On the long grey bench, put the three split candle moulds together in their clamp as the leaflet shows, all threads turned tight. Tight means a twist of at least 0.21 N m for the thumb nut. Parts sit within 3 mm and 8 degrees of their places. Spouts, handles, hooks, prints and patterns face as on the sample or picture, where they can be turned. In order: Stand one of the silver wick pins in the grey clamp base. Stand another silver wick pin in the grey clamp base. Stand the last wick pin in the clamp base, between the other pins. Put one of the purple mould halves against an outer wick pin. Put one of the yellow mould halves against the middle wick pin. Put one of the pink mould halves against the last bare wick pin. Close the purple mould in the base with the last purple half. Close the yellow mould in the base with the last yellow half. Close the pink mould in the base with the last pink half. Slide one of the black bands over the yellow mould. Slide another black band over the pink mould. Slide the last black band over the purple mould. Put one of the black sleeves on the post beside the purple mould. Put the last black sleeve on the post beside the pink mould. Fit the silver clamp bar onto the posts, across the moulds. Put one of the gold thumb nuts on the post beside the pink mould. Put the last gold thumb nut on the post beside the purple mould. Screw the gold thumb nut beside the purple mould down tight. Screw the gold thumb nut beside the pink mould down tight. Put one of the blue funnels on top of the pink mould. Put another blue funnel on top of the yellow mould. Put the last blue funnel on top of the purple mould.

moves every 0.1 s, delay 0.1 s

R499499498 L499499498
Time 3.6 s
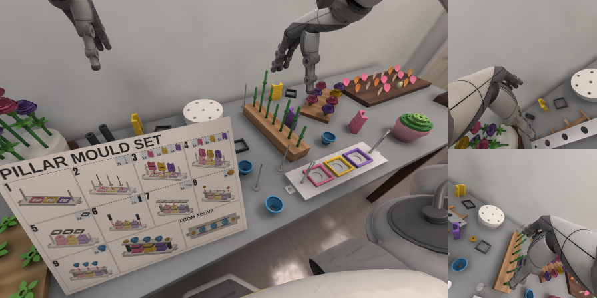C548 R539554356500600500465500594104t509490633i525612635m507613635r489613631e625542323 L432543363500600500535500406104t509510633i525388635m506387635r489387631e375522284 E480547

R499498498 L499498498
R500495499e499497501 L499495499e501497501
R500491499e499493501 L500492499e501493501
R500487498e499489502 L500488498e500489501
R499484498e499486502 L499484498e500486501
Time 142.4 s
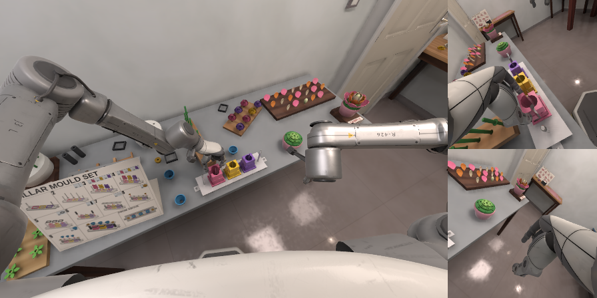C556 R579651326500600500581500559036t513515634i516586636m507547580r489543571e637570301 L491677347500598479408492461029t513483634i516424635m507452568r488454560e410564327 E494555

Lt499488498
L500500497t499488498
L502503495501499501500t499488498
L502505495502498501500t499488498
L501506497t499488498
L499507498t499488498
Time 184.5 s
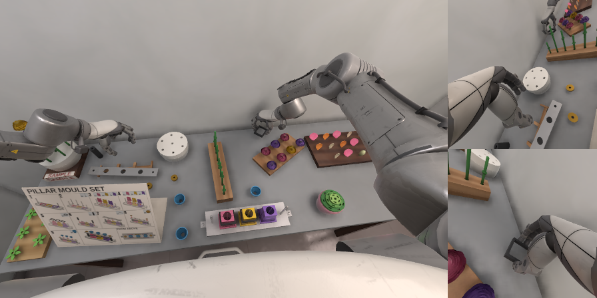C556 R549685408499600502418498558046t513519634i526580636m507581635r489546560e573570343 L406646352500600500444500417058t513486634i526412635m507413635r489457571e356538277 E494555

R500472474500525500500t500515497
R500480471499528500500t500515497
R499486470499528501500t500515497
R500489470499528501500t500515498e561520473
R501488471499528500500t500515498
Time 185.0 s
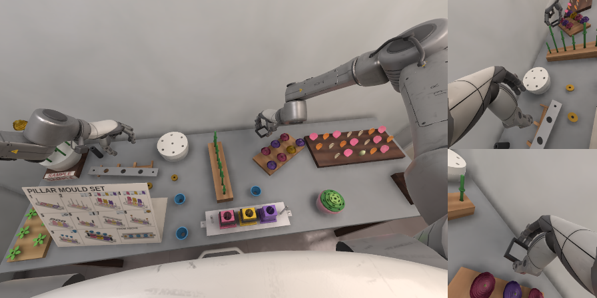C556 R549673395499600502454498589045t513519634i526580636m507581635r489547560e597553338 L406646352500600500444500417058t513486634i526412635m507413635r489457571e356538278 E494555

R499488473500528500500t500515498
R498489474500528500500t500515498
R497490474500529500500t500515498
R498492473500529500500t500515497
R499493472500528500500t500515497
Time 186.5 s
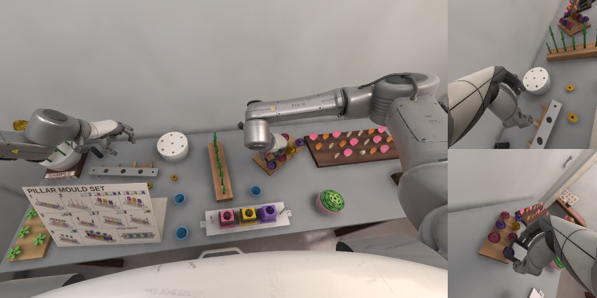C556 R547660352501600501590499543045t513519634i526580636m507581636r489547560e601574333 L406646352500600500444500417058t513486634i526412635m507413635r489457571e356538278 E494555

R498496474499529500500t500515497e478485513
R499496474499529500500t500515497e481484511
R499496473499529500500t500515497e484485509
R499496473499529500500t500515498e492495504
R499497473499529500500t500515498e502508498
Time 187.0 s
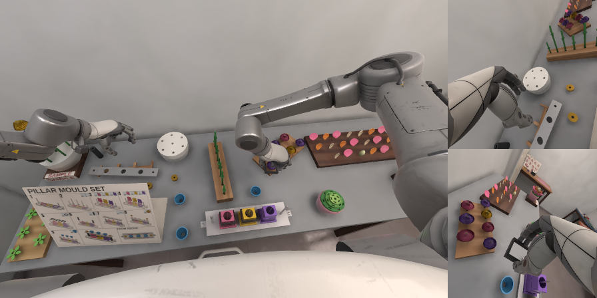C556 R546658338501600501600499491045t513519634i526580636m507581635r489547560e592567338 L406647352500600500444500417058t513486634i526412635m507413635r489457571e356538278 E494555

R500498473499529500500t500515498
R500498473499529500500t500515497
R500498473499529500500t500515497
R499499473500529500500t500515497
R499500472500530500500t500515498
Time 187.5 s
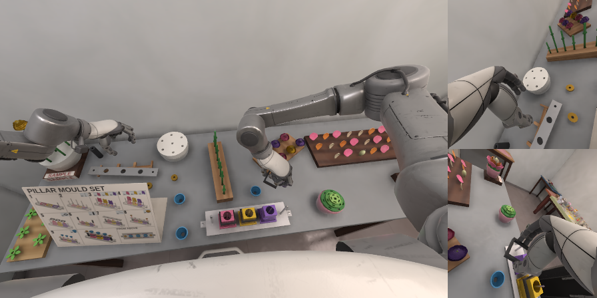C556 R546656324502600499582498442045t513519634i526580636m507581635r489547560e597572335 L406646352500600500444500417058t513486634i526412635m507413635r489457571e356538278 E494555

R499501472499529501500t500515498
R499502473499529501500t500515498
R499503473500529501500t500515497
R499504473500529501500t500515497
R499509475499527501500t500515497e522516479
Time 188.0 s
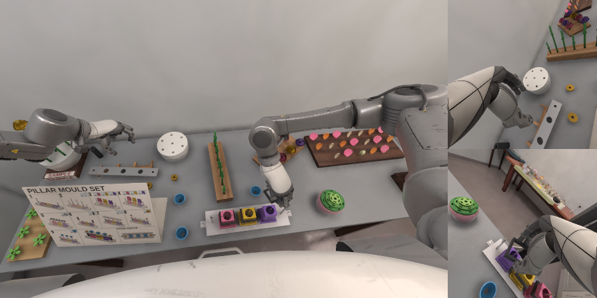C556 R545656309501600499541499409045t513519634i526580636m507581635r489547560e608578328 L406646352500600500444500417058t513486634i526412635m507413635r489457571e356538278 E494555

R499517478499524501500t500515498
R500525484500517500500t500515498
R500530493t500515498
R500529498t500515498
R500524499500500501500t500515497
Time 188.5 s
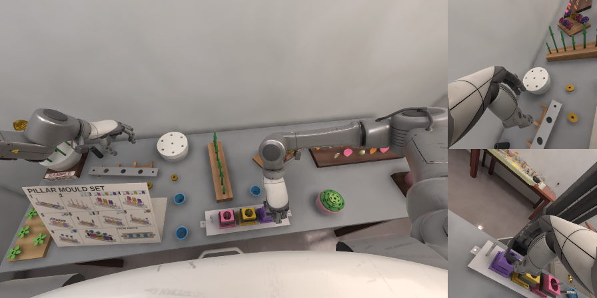C556 R544668302501600499512499401045t513519634i526580636m507581635r489547560e615587320 L406646353500600500444500417058t513486634i526412635m507413635r489457571e356538278 E494555

R501516499t500515497
R501507499t500515497
Rt500515498
Rt500515498
Rt500515498
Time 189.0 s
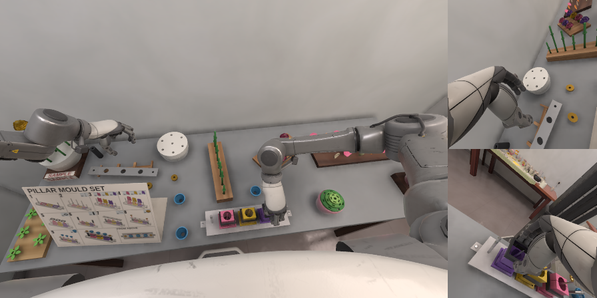C556 R545674302500600499512499401045t513519634i526580636m507581635r489547560e614591319 L406646353500600500444500417058t513486634i526412635m507413635r489457571e356538278 E494555

Rt500515498
R500500499t500515498
R500500500t500515497 L501499499
Rt500515497
Rt500515497
Rt500515498
Rt500515498
R501500499t500515498
R500503500500501501500t500515498
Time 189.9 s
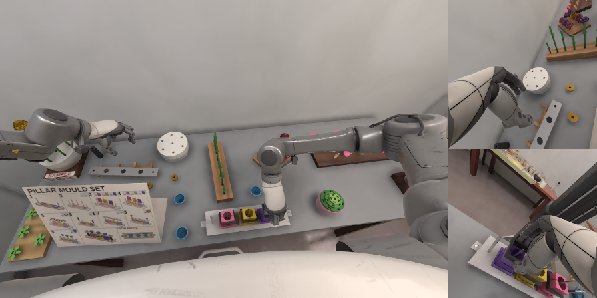C556 R544674302500600499512499401045t513519634i526580636m507581635r489547560e614591319 L406646353500600500444500417058t513486634i526412635m507413635r489457571e356538278 E494555

R500506500499501502500t500515498
R501507500t500515497
R501508499t500515497
R501514499t500515497
R501520499t500515498
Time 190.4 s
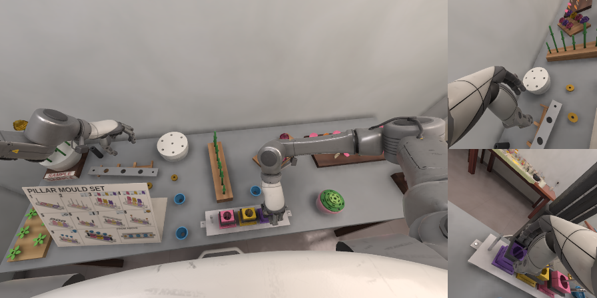C556 R544677302498600498511498401045t513519634i526580636m507581635r489547560e614592318 L406646353500600500444500417058t513486634i526412635m507413635r489457571e356538278 E494555

R501521499t500515498i499493499
R501519499t500515498
R501513499t500515498
Rt500515498
Rt500515498
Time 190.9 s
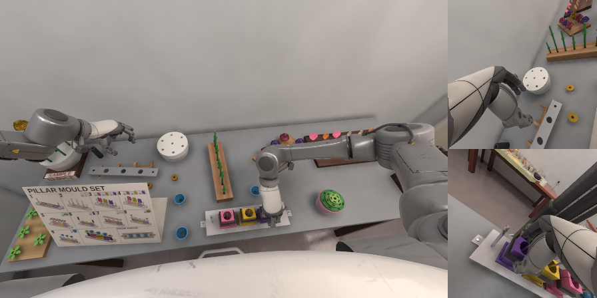C556 R544685302498600497511498401045t513519634i526580636m507580635r489547560e612597317 L406646353500600500444500417058t513486634i526412635m507413635r489457571e356538278 E494555

Rt500515498
Rt500511499i499495499m500495499 L500499500t500498500i500502500m500501500
Rt500504500i500498500m500498500 L493502502501497501500t501495500i500505500m500504500
Rt500499500i500501500m500501500 L485505505501494502500
L474510508502491503500t501495500i500505500m500504500
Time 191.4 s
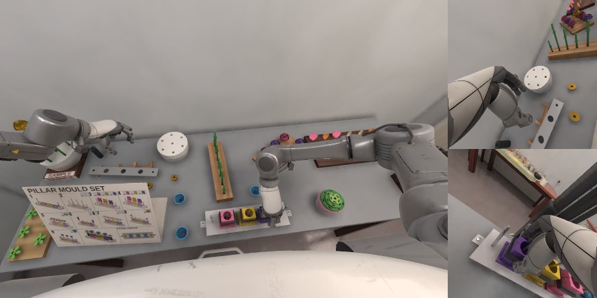C556 R544685302498600498511498401047t513518634i526580636m508581635r489547560e612597317 L403647354499600501447500415052t513483634i526415635m507415635r489457571e356538278 E494555

R501500500i500501500m500501500 L466513512502489504500t501496500i500505500m500504500
R501494499t500499500i500501500m500501500 L460516513502487505500t501496500i500505500m500504500
R501486499t500498500i500503500m500503500 L458516515503485505500t501497500m500504500
R500475499t499495500i500506500m500506500r500499503 L458517515503485505500t500494499i499503499
R501465501t499497500r500499506 L458517515502485506500t500501500i499500500m500500501
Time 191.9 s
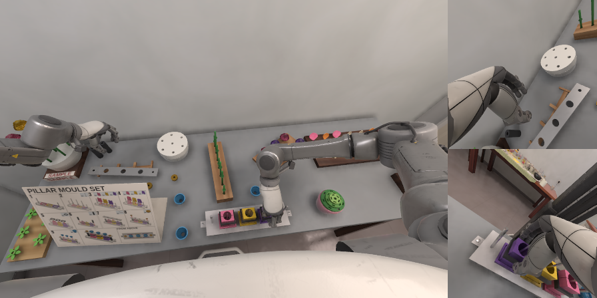C556 R544681302498600498511498401052t513516634i526583636m508584635r489547560e612596317 L383655361491600503468500405040t514478634i526422635m507421635r489457571e355544277 E494555

R505456506t500499500m499503500 L457518515502485506500t500499500i500501500m500501500
R511452514r500499506 L458518515502486506500t500492499i500504500m500504499r500499498
R515452521500500499500r500498505 L458518515501486507500t500500501i501500500m500501500r500500501e509516518
R518455525r500498504 L459518516501485507500i500498500r500500501e512515520
R520457529 L462518515501486506500t499505501e512520520
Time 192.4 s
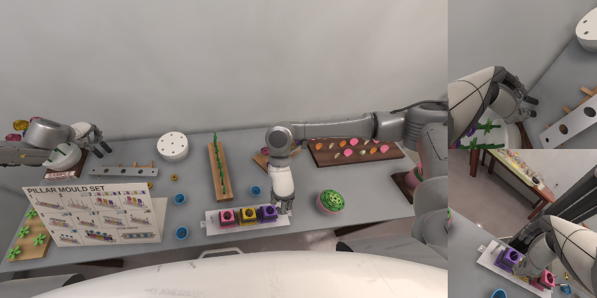C556 R549657309499600499511499401058t513514634i526588636m507588635r489544569e619581319 L360666370481598501494499400034t515473634i526424635m507423635r489456571e357553282 E494555

R521457530r500500501 L466518512501488505500e513520520
R521457530501500499500r500500501 L476515508501491504500e511518515
R521457531 L486510505501495503500
R522458531 L493505501500498502500
R522460531
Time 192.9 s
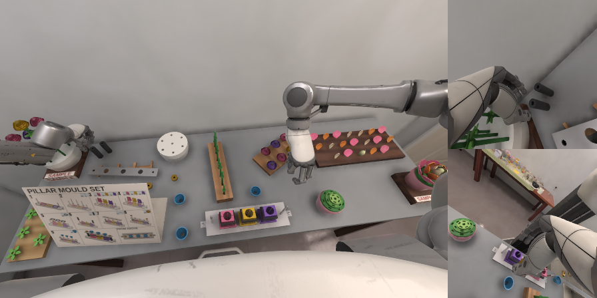C556 R559635326499600499511499401058t513514634i526588636m507588635r489544571e626564317 L345674375475597497510500401039t514477634i525422635m507422635r489457571e361562289 E494555

R521462530
R520465529501500499500
R516474523
R511484515
R506493507
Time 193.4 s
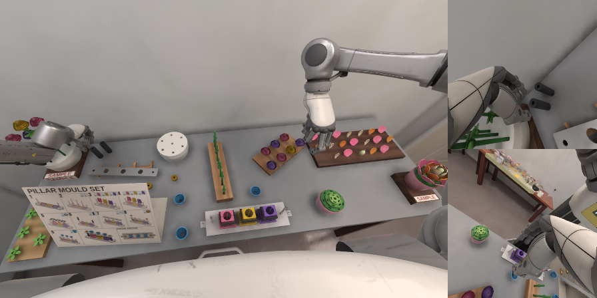C556 R569617341500600500511500401058t513514634i526588636m507588635r489544571e628553316 L345674375474597497510500401039t514477634i525422635m507422635r489457571e362562289 E494555

hold
L501499499
hold
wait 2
L501505500
L501511500
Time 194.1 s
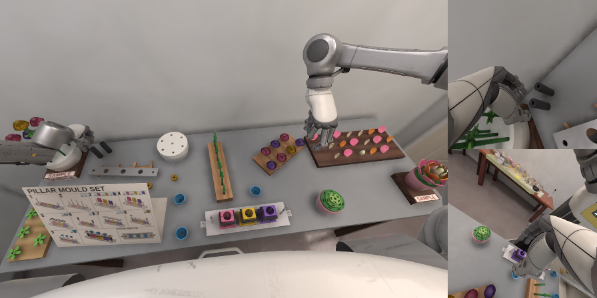C556 R570616342500600500511500401058t513514634i526588636m507588635r489544571e628552316 L345675375474597497510500401039t514477634i525422635m507422635r489457571e362562289 E494555

L501516500500499501500
L501518500
L501516499
L501512499
L500505498
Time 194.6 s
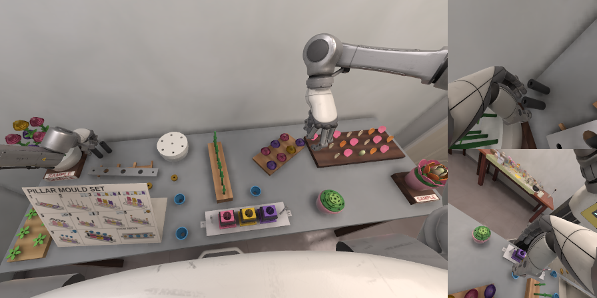C556 R570617342500600500511500401058t513514634i526588636m507588635r489544571e628552316 L345683375474596497511500401039t514477634i525422635m507422635r489457571e364571290 E494555

hold
L501499499
hold
L501499499t501496500i500501500m500502500
Lt501493500i500504500m500505500
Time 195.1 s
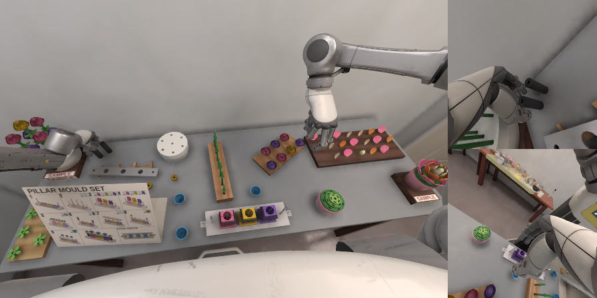C556 R570616342500600500511500401058t513514634i526588636m507588635r489544571e628552316 L345685375474596497511500401039t514477634i525422635m507422635r489457571e364573290 E494555

Lm500505500
Lt501494500i500504500m500505500
Lt501495500i500504500m500505500
Lt501496500i500504500m500505500
Lt501496500i500504500m500505500
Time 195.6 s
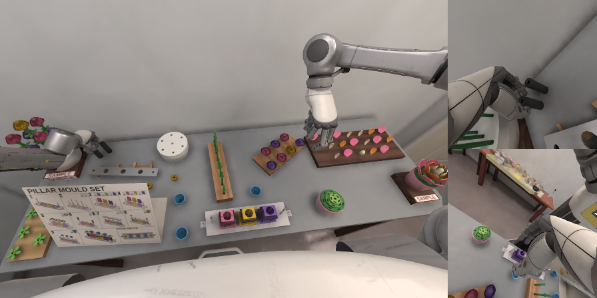C556 R570616342500600500511500401058t513514634i526588636m507588635r489544571e628552316 L345685375474596497511500401023t516468634i525427635m507430635r489457571e364573290 E494555

Lt501495500i500504500m500505500
Lt500500499i500505500m500503500
Lt500498499i500501500m500501499
Lt501493498i500501499m500503498r500500499
Lt501487497i499502499m500504498r500500497
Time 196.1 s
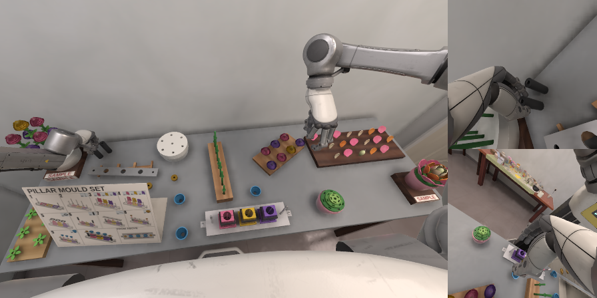C556 R570617342500600500511500401058t513514634i526588636m507588635r489544571e628552316 L345685375474596497511500401019t516467634i526431636m507433636r489457571e364573290 E494555

Lt501486497i499504499m500506498
Lt501488497i499506499r500500497
Lt501489497i499506498r500500497
Lt501490497r500500497
Lt501489496r500500497
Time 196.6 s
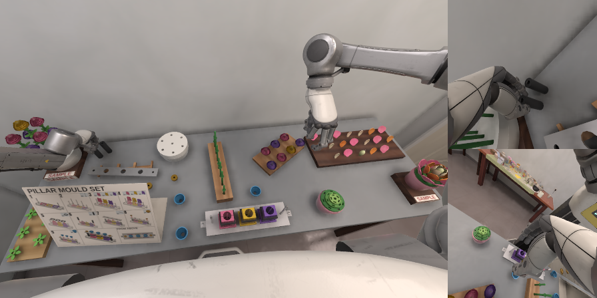C556 R570616342500600500511500401058t513514634i526588636m507588635r489544571e628552316 L345685375474596497511500401017t516464634i525430635m507433636r489457567e364573290 E494555

Lt501489497r500499497
L501497499t501489497r500499497
L501490499t501489497r500499497
L502482498t501489497r500499497
R501499499 L508473496500501500500t501489497
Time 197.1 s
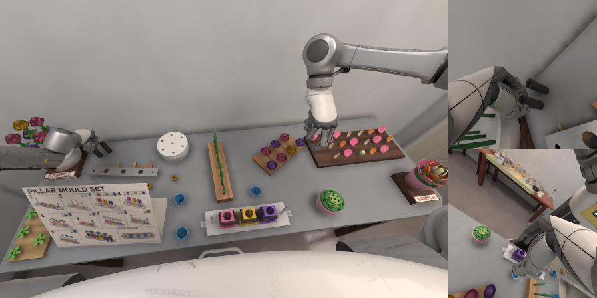C556 R570616342500600500511500401058t513514634i526588636m507588635r489544571e628552316 L346682375474596497511500401017t516465634i525431635m507433635r489455562e364571290 E494555

L518467493500503500500t501489497r500499499
L532468488500505500500t501489497r500498499e496465501
L543474484500506500500t501489497e497470499
L549479482500506499500t501489497e496479495
L550482482499507499500t501489497e496487493
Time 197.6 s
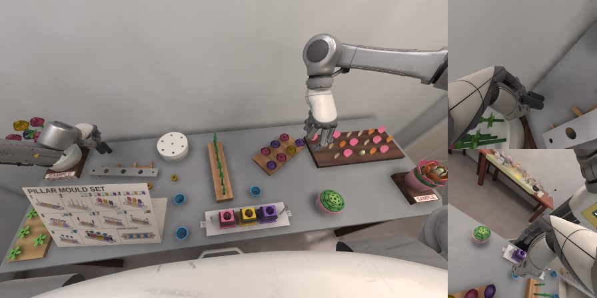C556 R570617342500600500511500401058t513514634i526588636m507588635r489544571e628552316 L361668370473596500504501400017t516465634i525431635m507433635r489453560e360554288 E494555

R500499499 L550483483499507500500t500489497e497491495
L550484482499507500500t500489497e500490500
L551485482499507500500t500489497e503489505
L551485482500507500500t500489497
L552487482500507500500t500489497i500505499e503501505
